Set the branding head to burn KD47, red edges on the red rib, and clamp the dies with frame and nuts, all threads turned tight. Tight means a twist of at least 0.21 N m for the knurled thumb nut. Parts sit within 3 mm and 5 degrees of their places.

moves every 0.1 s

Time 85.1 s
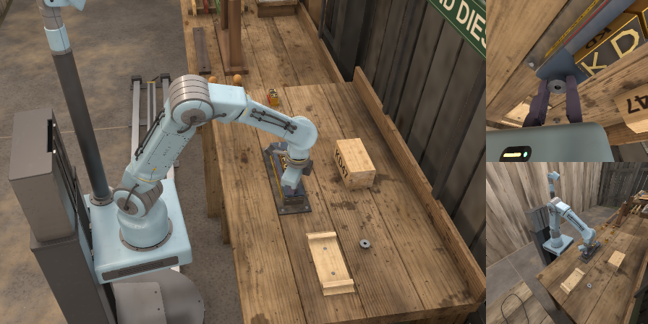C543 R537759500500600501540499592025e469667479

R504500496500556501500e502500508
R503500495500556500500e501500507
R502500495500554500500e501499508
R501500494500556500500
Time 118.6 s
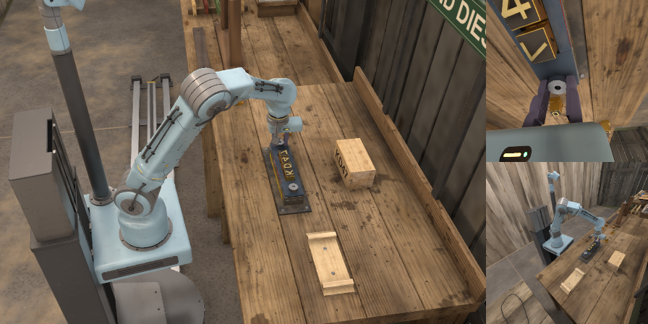C543 R526758546499600501400499502025e477670492

R502500506500555500500
R503500505500554500500
R504500505499555500500
R505500504500556500500e498500512
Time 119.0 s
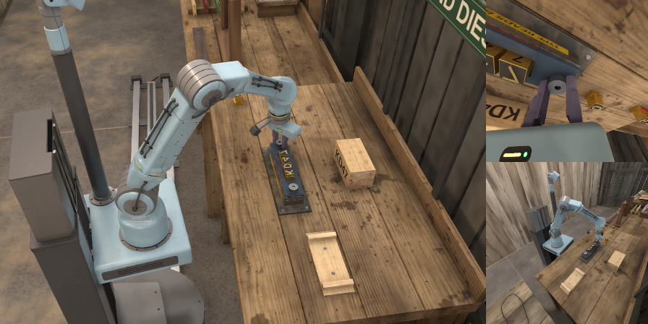C543 R527758548499600501434499575025e474669499

R506500503500555500500
R507500502500555500500
R507500501500555500500
R507500499500555500500
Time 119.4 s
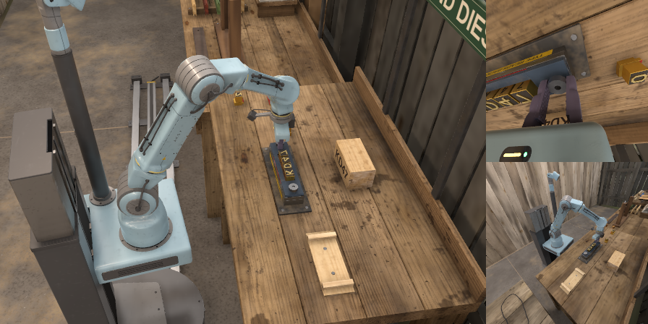C543 R529758549500600501510499599025e473669504

R507500498500556500500
R507500497500554500500
R506500496500554500500
R505500495500555500500
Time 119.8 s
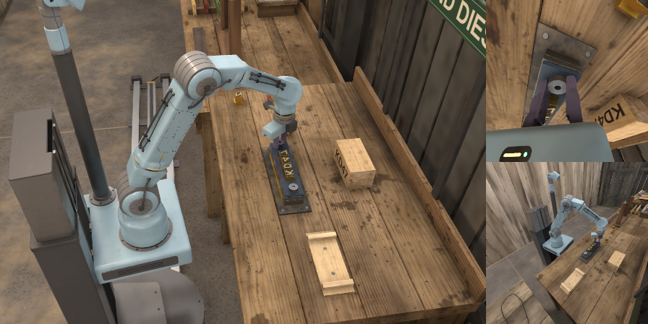C543 R531758548500600500580500561025e471668509

R504500494500555500500e498500505
R503500493500555500500
R502500493500555500500
R501500494500551500500
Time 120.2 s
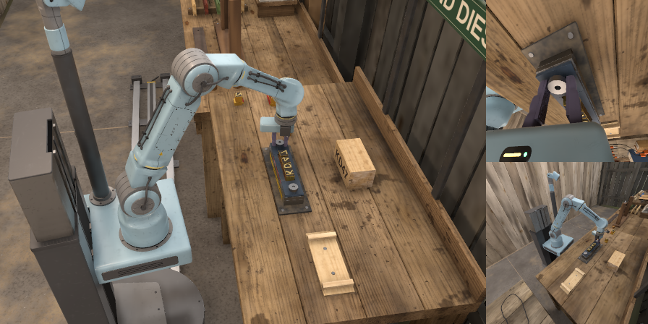C543 R532759546499600500599501483025e469668512

R500500495500543500500
R500500496500528500500
R501500498500512500500
R501500499500503500500
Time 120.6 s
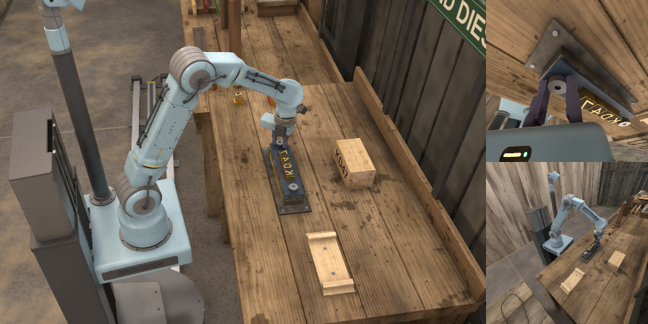C543 R532759545499600500587501451025e468668514

hold
R501500499500499500511
hold
hold
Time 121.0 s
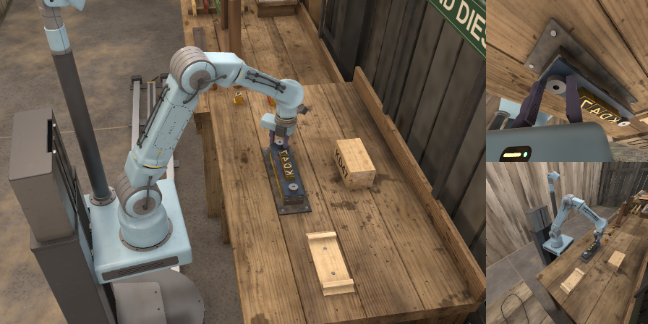C543 R532758544499600500587501451036e468668514

hold
hold
R502500501500491500500
R505500502500476500500
R505500503500462500500
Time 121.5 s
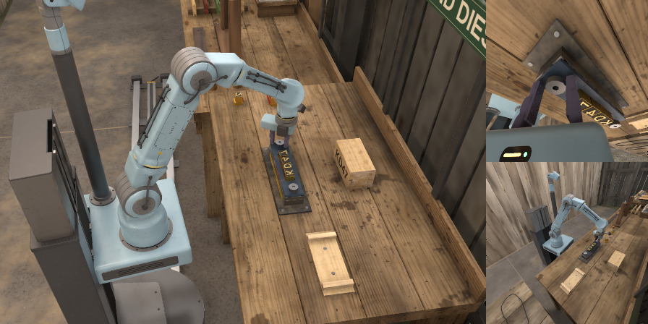C543 R533758545499600500594500466036e469668513

R503501506500451500500
R500500508500446500500
R498500509500446500500
R496500508500445500500e506501490
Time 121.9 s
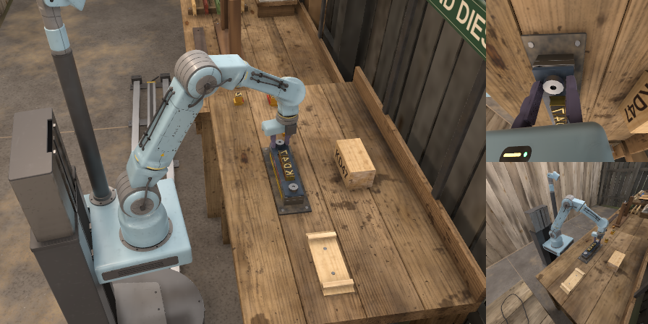C543 R533758548500600500591500540036e471669510

R495500507500444500500e506501488
R494500505500446500500
R492500504500445500500
R492500502500445500500
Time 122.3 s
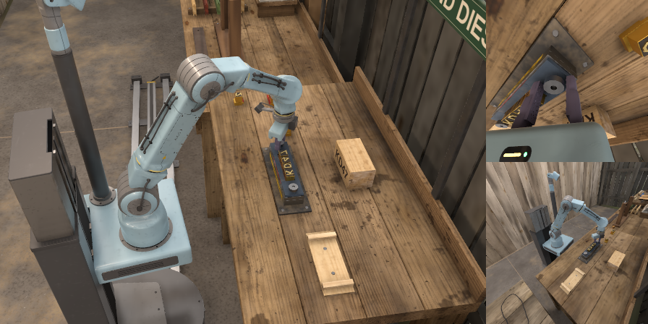C543 R531759550500600501531500595036e473669506

R492500501500445500500
R492500499500446500500
R492500497500445500500
R492500496500445500500e503500485
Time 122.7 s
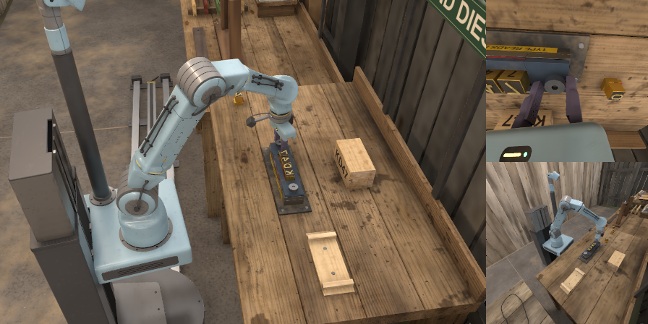C543 R527758550499600501452499588036e474669501

R494500495500444500500e504501483
R496500493500446500500e503501484
R496500492500447500500e503502485
R498500492500448500500e504502484
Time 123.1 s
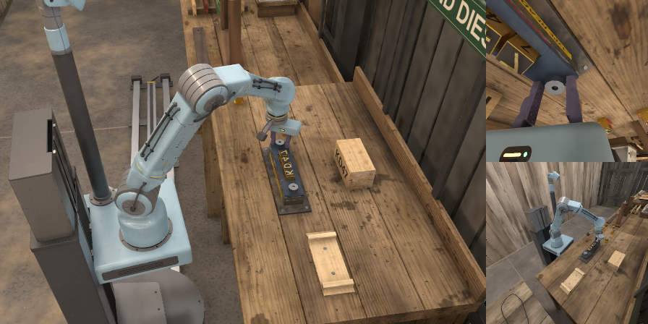C543 R525758547499600501403499525036e475669494

R500500492500447500500e506504484
R501500492500447500500e508505484
R502500493500448500500
R504500493500447500500
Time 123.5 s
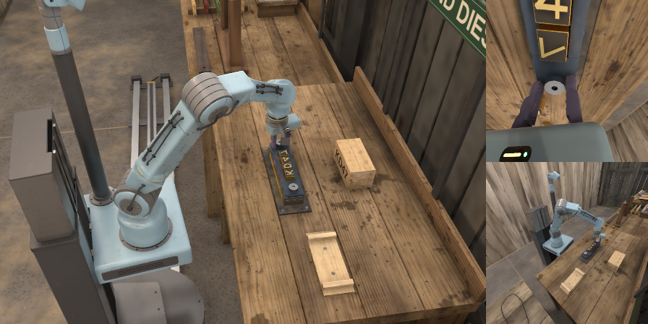C543 R525758544499600500414499449036e478671487

R506500494500447500500
R507501496500448501500
R507501497500448501500
R507500499501449500500e519517481
